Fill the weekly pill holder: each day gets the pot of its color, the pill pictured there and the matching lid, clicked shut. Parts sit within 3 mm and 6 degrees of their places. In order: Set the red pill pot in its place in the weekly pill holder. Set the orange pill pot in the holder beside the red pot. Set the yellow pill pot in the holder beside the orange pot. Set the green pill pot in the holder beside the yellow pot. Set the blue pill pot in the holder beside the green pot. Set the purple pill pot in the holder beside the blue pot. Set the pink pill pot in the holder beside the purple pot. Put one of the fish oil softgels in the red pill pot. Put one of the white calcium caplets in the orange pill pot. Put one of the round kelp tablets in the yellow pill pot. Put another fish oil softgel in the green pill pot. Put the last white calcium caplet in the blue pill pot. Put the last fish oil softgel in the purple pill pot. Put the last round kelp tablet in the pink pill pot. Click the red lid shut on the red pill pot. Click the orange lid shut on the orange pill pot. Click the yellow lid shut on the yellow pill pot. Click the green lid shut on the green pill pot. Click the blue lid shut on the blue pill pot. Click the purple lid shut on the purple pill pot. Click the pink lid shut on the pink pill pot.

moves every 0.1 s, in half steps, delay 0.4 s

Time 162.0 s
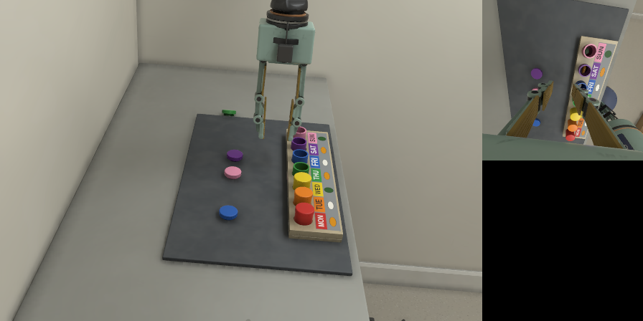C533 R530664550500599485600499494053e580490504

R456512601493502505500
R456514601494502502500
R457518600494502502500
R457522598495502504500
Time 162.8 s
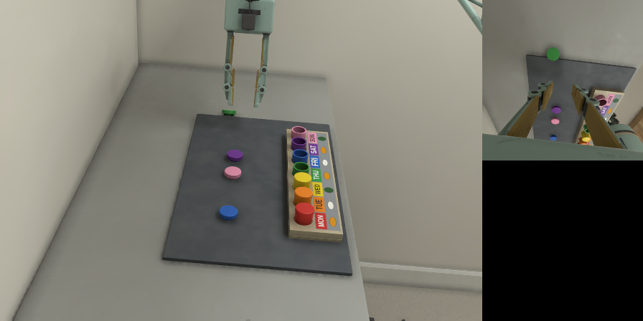C533 R512666593500596471600498493053e570524534

R496518506
R499514503
R500504500
hold
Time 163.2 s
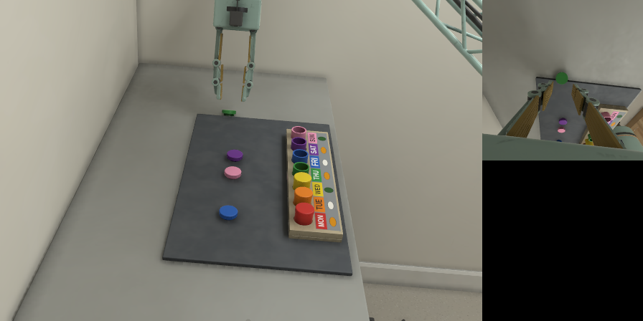C533 R505672608499594465600499493053e566546546

hold
hold
R500510500
R500522500
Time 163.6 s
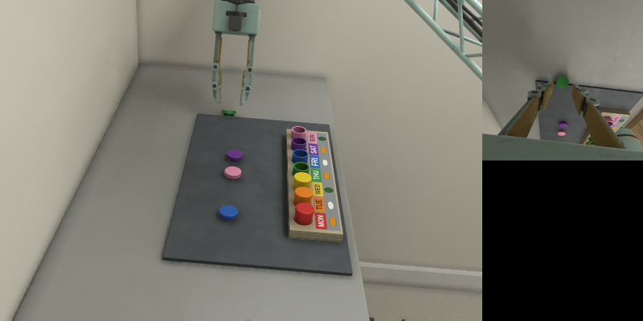C533 R505675609498594465600500493053e566548548

R500528500
R500524500
R500520500
R498516501
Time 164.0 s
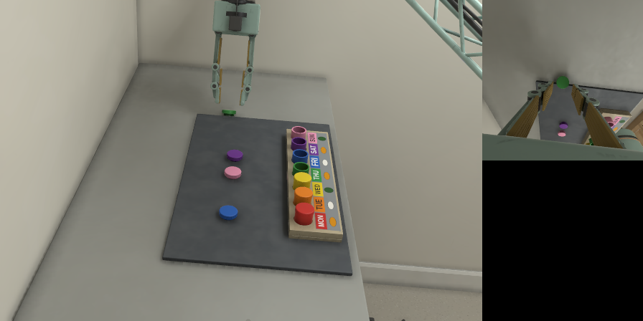C533 R505675609498594466600500493053e566548548

hold
R500502500
R502500499501502502473
R500500500
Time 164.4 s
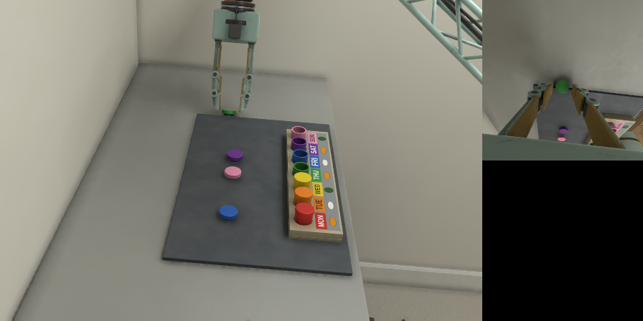C533 R505681609498594466600500493053e565551549

R500500500500500500500
hold
hold
hold
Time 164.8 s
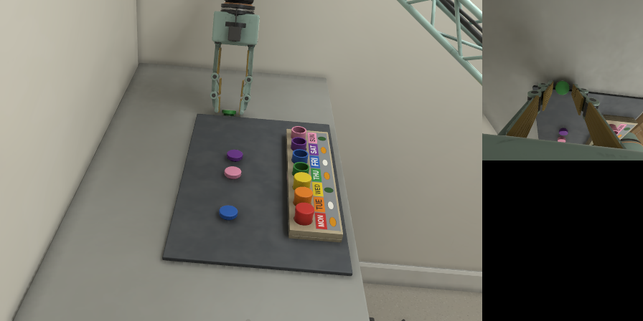C533 R505682609497594466600500492053e566551549

R500498500
R500482500
R502464495
R512450474504500501500
R525446451508500499500
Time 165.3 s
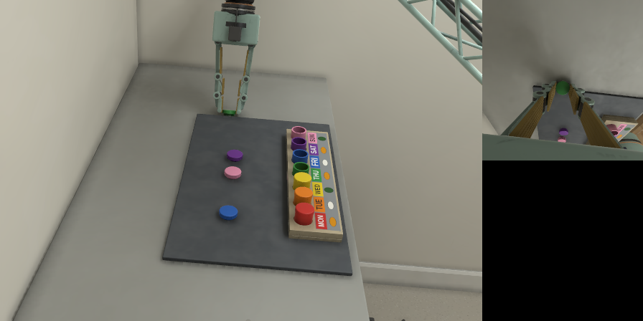C533 R505682609497594466600500492037e566551549

R536450430512498498500
R542464421512498498500
R547474411511498496500
R551476405511498496500
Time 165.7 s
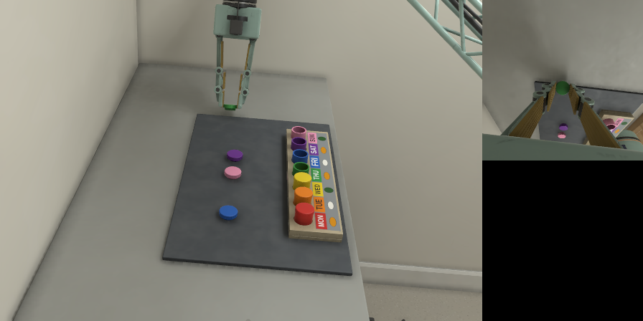C533 R505676607497594467600501492037e567544546

R552480403511498496500
R551484401511498494500
R551488401511500494500
R553490400511500496500
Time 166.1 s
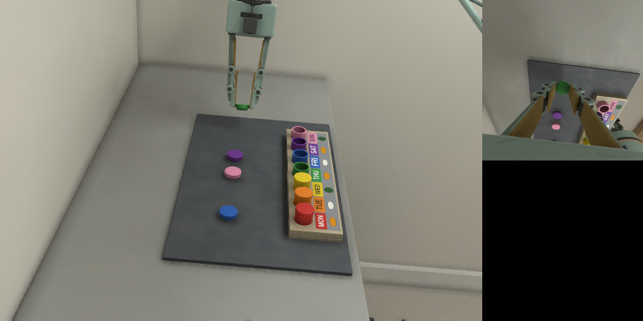C533 R514668590496597476600502493037e573518531

R553492400511498496500
R551494401511498496500
R551496401509498495500
R551500401509500495500
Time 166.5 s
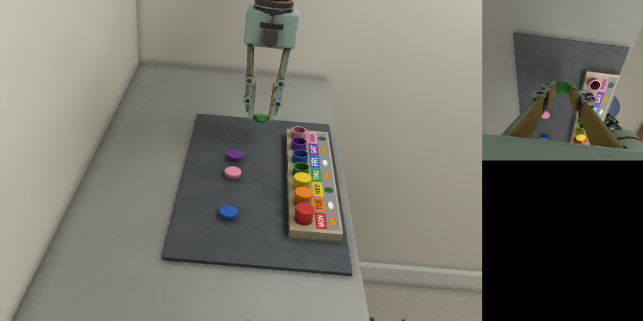C533 R525664569497599487600502493037e578497514

R547506407509500497500
R542512417511500496500
R531518444509498497500
R515520471505498496500
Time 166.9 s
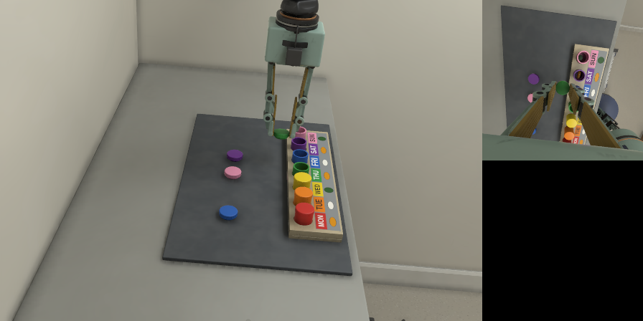C533 R536663547498600497600502494037e584483497

R505518492
R500512500499500498500
R498506501
hold
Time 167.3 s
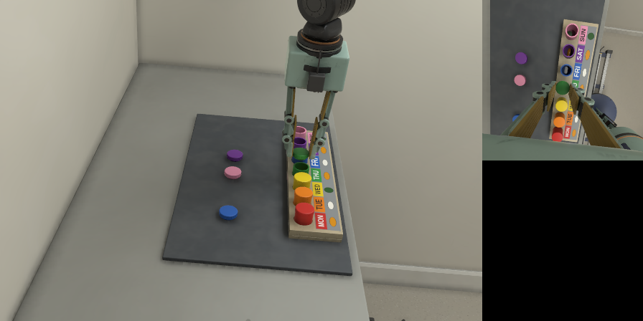C533 R545665530499600508600502495037e585476485

R500500500
hold
hold
R500504500
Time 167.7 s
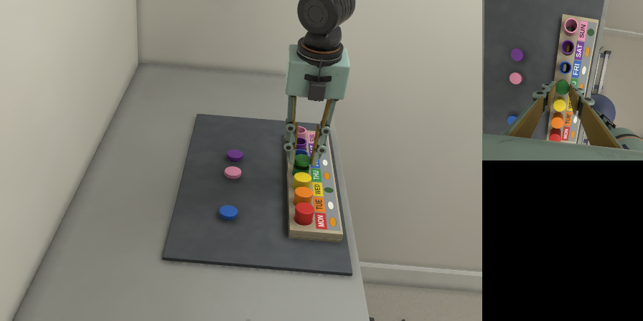C533 R546668529500600508600500495037e583478486

R500508500
R500510500
R500510500
R500510500
R501512502
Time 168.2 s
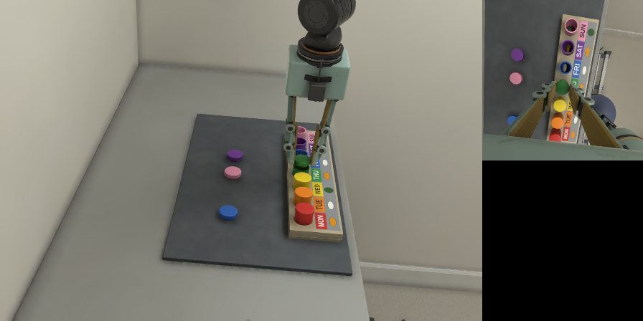C533 R546668529500600508600500495037e583478486

R501516502
R500520500
R500522500
hold
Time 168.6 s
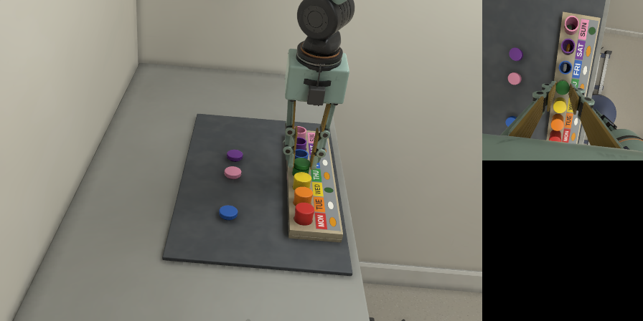C533 R546671529500600508600500495037e581479488

hold
R501512502497502499505
R500504500497502499513
R500502500500500500500
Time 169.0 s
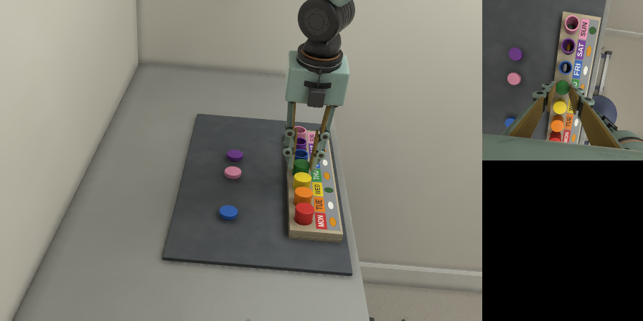C533 R546671529500600509600501495037e581479488

R500498500
hold
R500496500
R499482498497500499500
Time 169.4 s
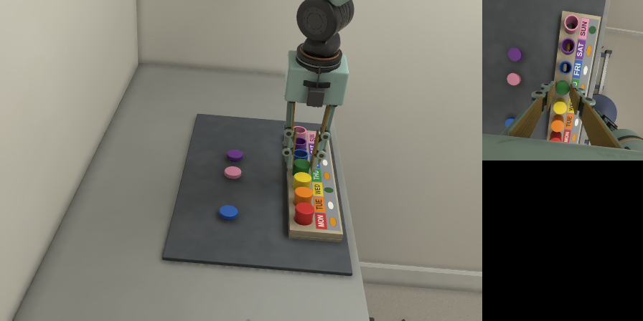C533 R546672529500600507600500494046e581480488

R494468494
R470466475498500501503
R444472452496500501500
R428484437496500499500
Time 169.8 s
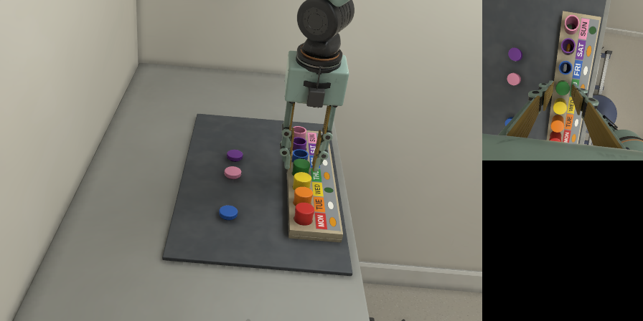C533 R546671529500600508600500495050e581479488

R422494430496500499500
R419504427
R417510428494500502500
R419518429492500503500
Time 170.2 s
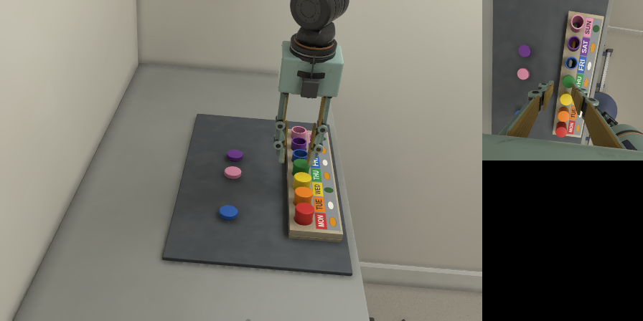C533 R540665523500600506600500495053e582476481

R420524431492500503500
R430534436
R443540448493500505500
R466538470
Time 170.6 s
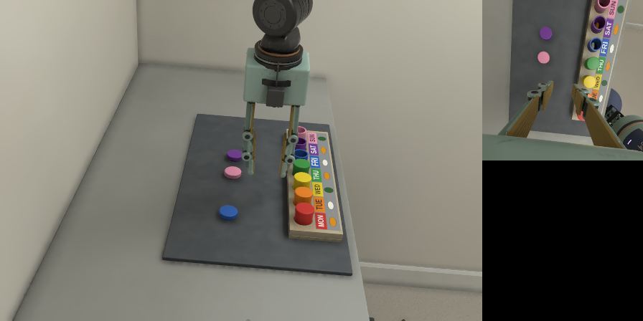C533 R523665508501600505600499495053e571478472

R485530488495500504500
R497520497
R500512500
hold
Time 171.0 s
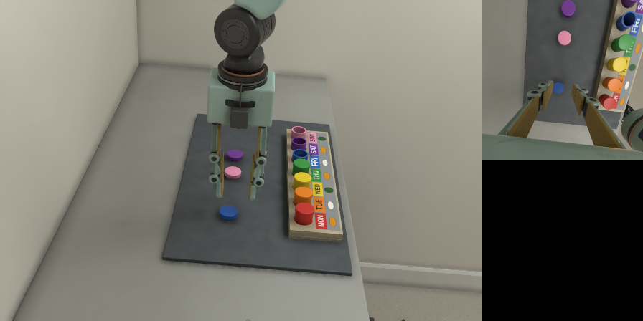C533 R509670496502600503600498495053e559484467

hold
hold
R500512500
R500522500
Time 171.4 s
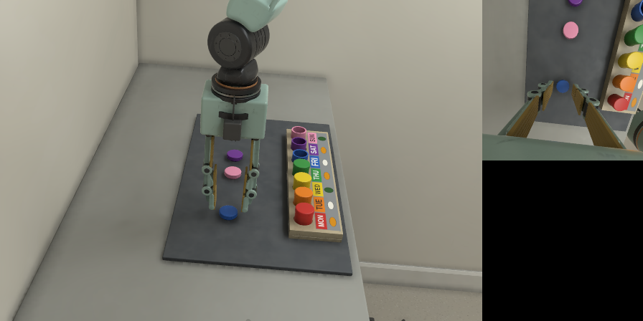C533 R506676494500600500600500495053e556487469

R498522501
R500514500
R500508500
hold
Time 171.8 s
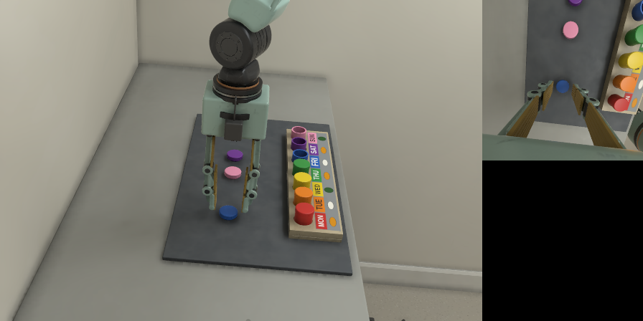C533 R506677494500600500600500495053e555488469

hold
R500500500500500500473
hold
hold
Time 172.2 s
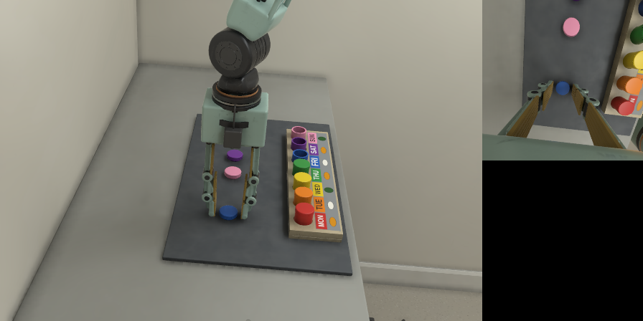C533 R506680494500600500600500495053e553490470

hold
hold
hold
R502490499
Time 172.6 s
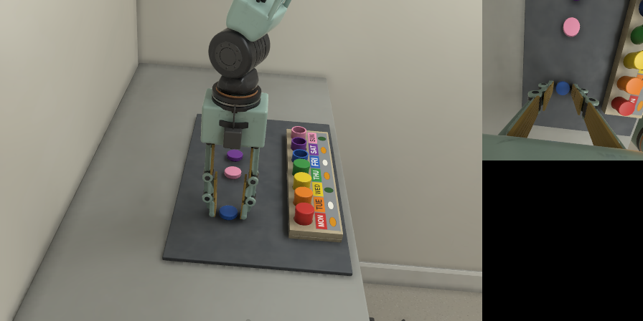C533 R506680494500600500600500495045e553490470

R503474501
R512458515
R531450538
R549452559
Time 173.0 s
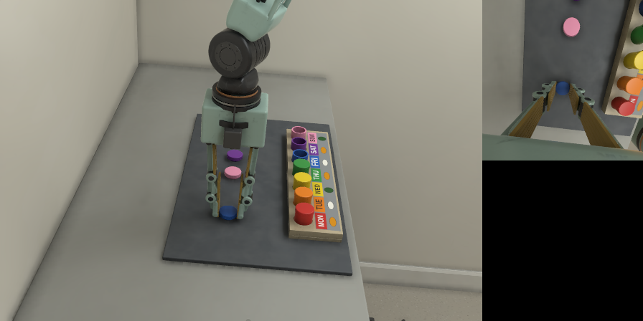C533 R506680494500600500600500495037e553490470

R560460572
R563472579
R565480581
R568484582
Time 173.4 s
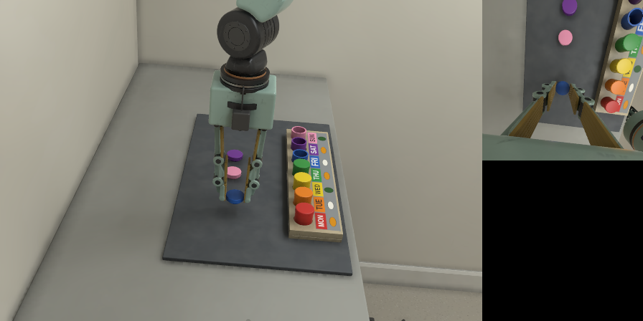C533 R510671499499600500600501495037e560485470

R570490581
R570494583
R568498582
R565504579
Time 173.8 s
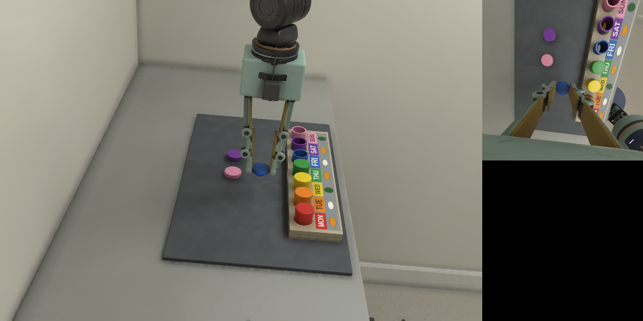C533 R524665516499600498600501495037e573480479

R560512572
R546518556
R524522532
R509520512
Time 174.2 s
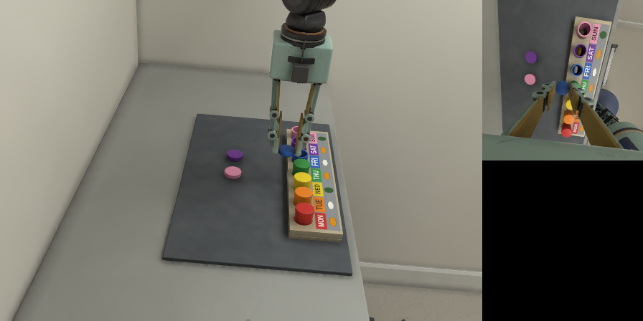C533 R537663531498600498600501495037e583479488

R501516502
hold
hold
hold
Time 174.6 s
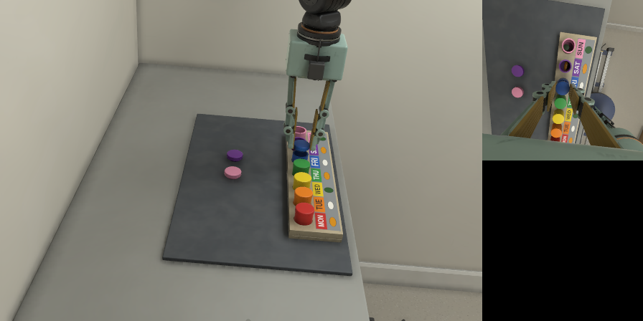C533 R547667543499600499600501495037e587481497

R500504500
R500506500
R500508500
R500508500
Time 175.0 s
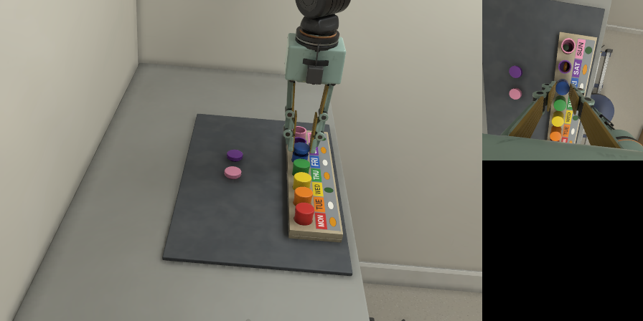C533 R547669543500600500600500495037e585482497

R500512500
R500514500
R500516500
R500522500
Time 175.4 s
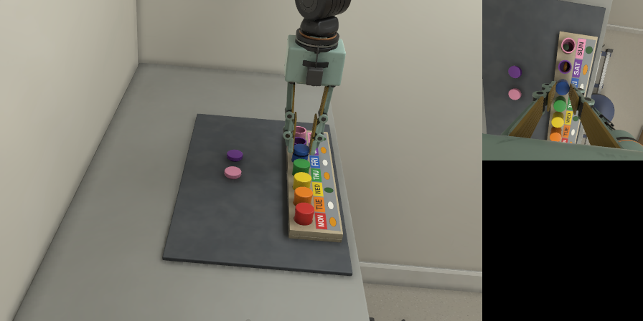C533 R547670543500600500600500495037e585483498

R500522500
hold
hold
R500512500500500500505
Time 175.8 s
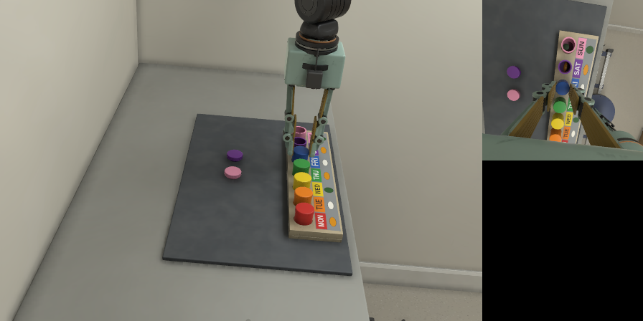C533 R547671543500600500600500495037e584484499

R500504500500500500513
R500502500
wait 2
R500496500
R498484501
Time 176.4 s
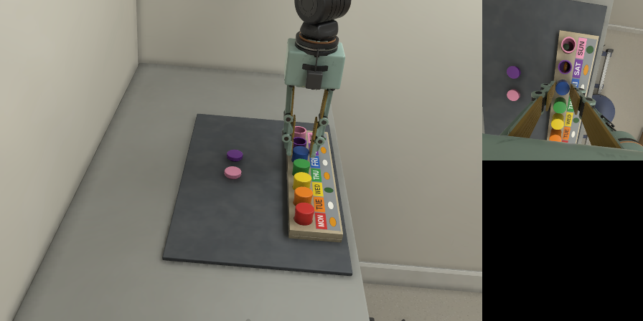C533 R547672543500600500600500495041e584484499

R490468502
R460468506500500500503
R428478511
R410494515
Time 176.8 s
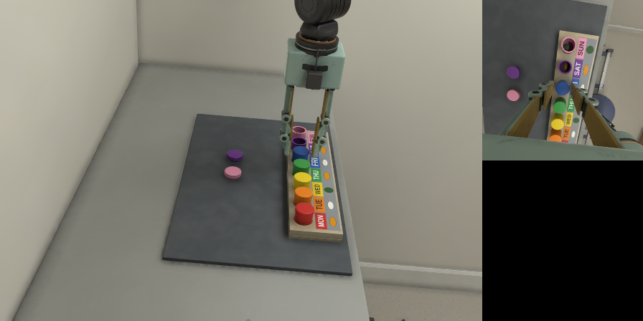C533 R547671543500600500600500495050e584484499

R410502515
R408512516
R410520515
R416530513
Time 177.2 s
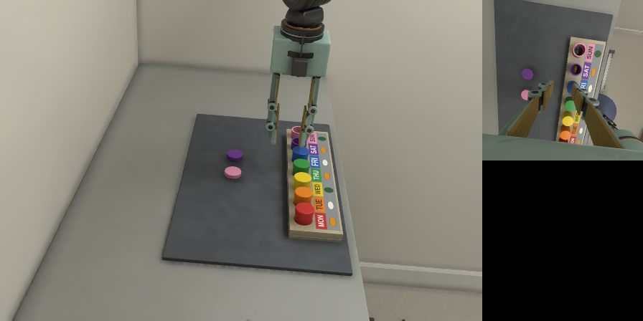C533 R536665545500600500600500495053e583483496

R428540511
R454538508
R482530504
R498518501
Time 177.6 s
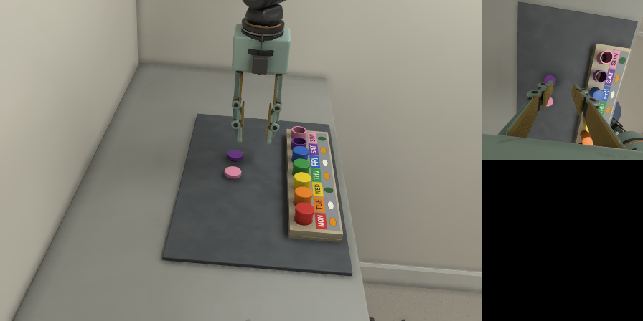C533 R519667548501600500600499495053e571490497

R500512500
hold
hold
hold
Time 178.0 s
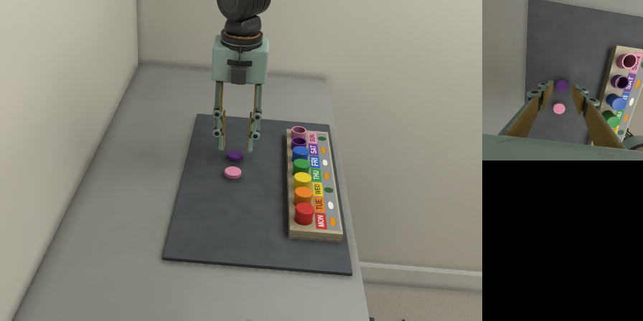C533 R509675550502600499600498495053e563498501

R500510500
R500520500
R500522500
R502516499
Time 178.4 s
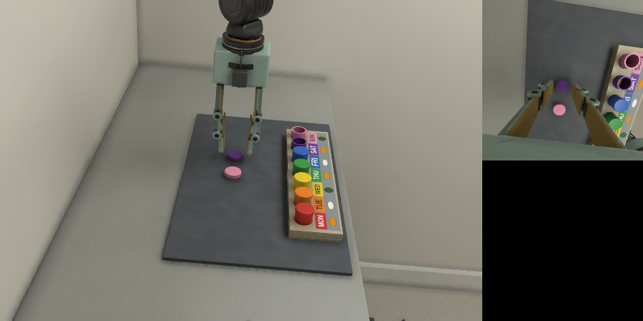C533 R509676550500600500600500495053e563499501

hold
R500502500
hold
R500500500500500500473
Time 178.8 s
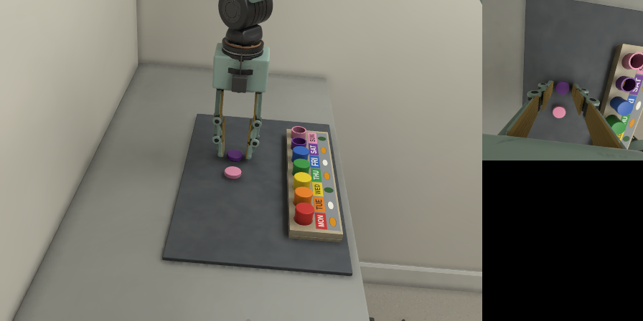C533 R509680550500600500600500495053e561500502

hold
hold
hold
hold
hold
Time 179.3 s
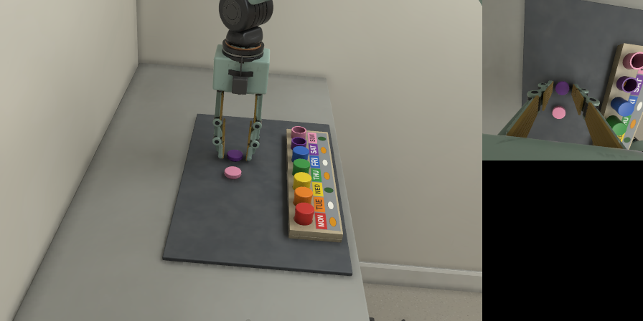C533 R509680550500600500600500495053e561501502

R500490500
R500474500
R516456503
R543446508
R571446513
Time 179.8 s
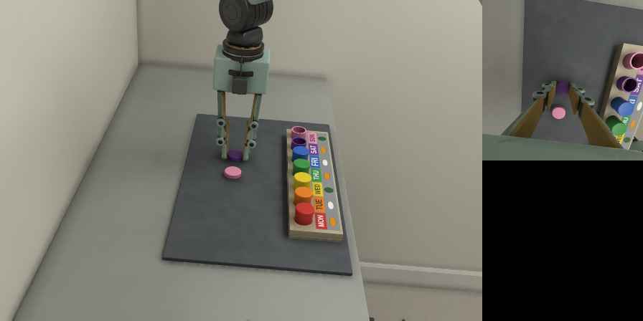C533 R509680550500600500600500495037e561501503

R587458518
R592472520
R597480520
R594490519
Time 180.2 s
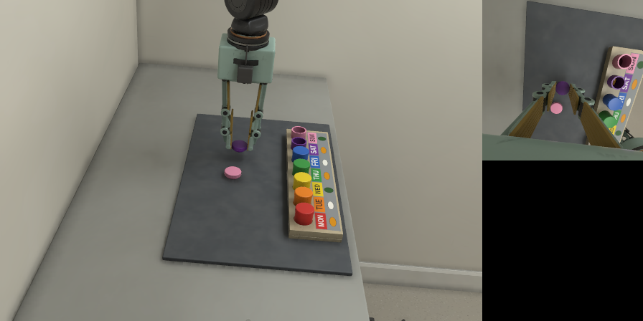C533 R513672551500600501600500495037e567495500

R590502519
R569514514
R539520507
R514520503
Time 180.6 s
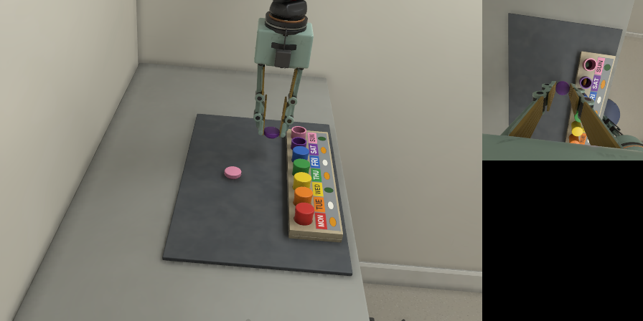C533 R530665554498600500600502495037e581486500

R503514501
R500508500
hold
hold
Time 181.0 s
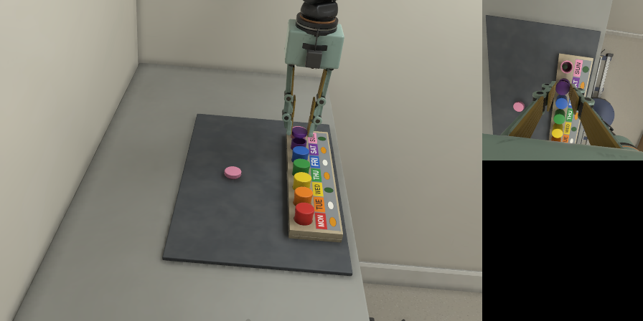C533 R547667557498600500600502495037e588485504

hold
R498502501
R498506501
R500508500
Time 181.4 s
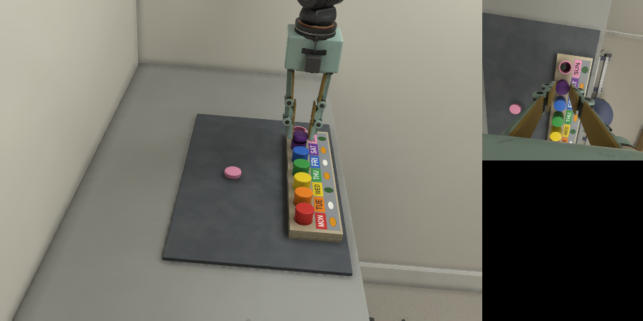C533 R547669558500600500600500495037e587486505

R500510500
R500510500
R500514500
R500516500
R500522500
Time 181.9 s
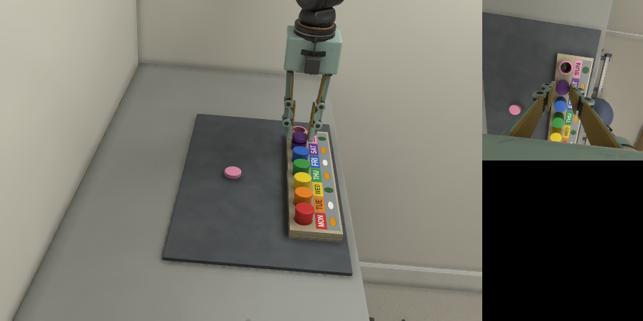C533 R547669558500600500600500495037e586487505

R500522500
R500522500
hold
hold
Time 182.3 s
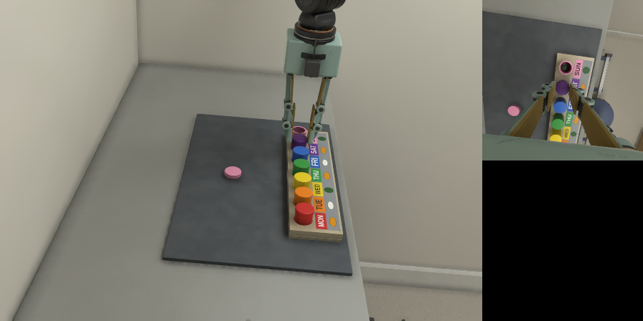C533 R547671557500600500600500495037e586488506

R500512500500500500505
R500504500500500500513
R500502500
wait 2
R500496500
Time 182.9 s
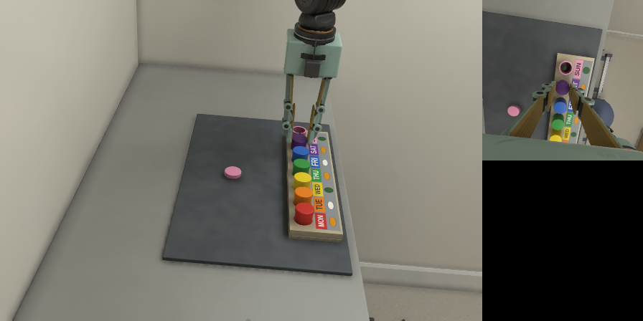C533 R547671558500600500600500495037e586488506

R497482499
R492468495
R469466479500500500503
R443474461
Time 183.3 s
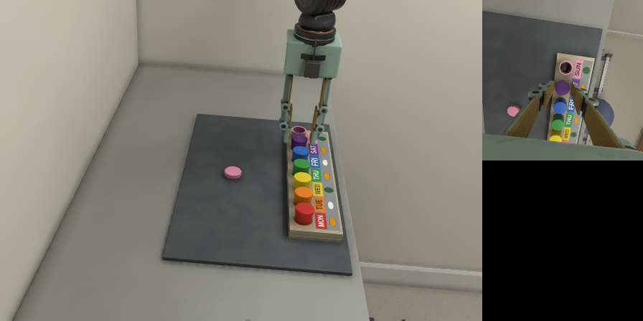C533 R547672558500600500600500495050e586488506

R427486452
R424494449
R424504449
R424508449
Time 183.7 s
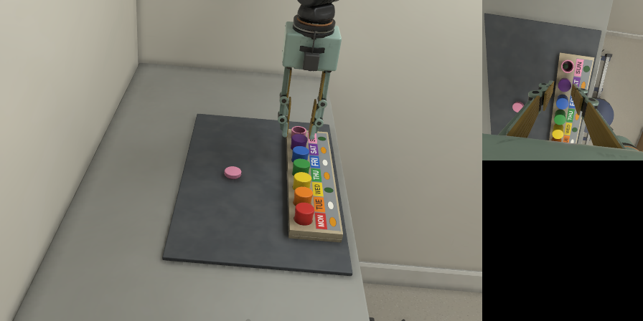C533 R546667557500600500600500495050e586485502

R425514451
R427522450
R432534454
R441540460
